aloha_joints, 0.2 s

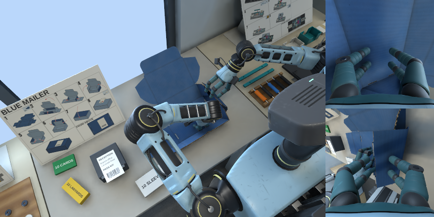R joints 79 59 -77 112 -72 67 -41, 442 -104 909, 0 58 -81, -1 -81 -58, 39, tips 18 -28 131, 19 28 131, -19 27 131, -19 -28 131. L joints 108 12 -120 116 -111 65 109, 420 1 809, 41 -1 -91, 91 -3 41, 40, tips 19 27 131, 19 -28 131, -19 -29 131, -19 28 131. Torso joints 603. Base. Camera 21 344 1752, 48 -22 -85, -51 -86 -6
[1.883, 0.209, -2.091, 2.020, -1.941, 1.130, 1.894, 0.35, 0.019, 0.027, 0.131, 0.019, -0.028, 0.131, -0.019, -0.029, 0.131, -0.019, 0.028, 0.131, 1.370, 1.023, -1.346, 1.956, -1.253, 1.170, -0.712, 0.35, 0.018, -0.028, 0.131, 0.019, 0.028, 0.131, -0.019, 0.027, 0.131, -0.019, -0.028, 0.131, 0.603, 0.000, 0.000, 0.000]

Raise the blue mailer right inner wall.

[1.866, 0.199, -2.112, 2.020, -1.977, 1.121, 1.921, 0.57, 0.019, 0.028, 0.131, 0.019, -0.052, 0.132, -0.019, -0.049, 0.132, -0.019, 0.028, 0.131, 1.307, 1.211, -1.298, 1.918, -1.127, 1.217, -0.955, 0.35, 0.018, -0.028, 0.131, 0.019, 0.028, 0.131, -0.019, 0.028, 0.132, -0.019, -0.028, 0.131, 0.602, 0.000, 0.000, 0.001]
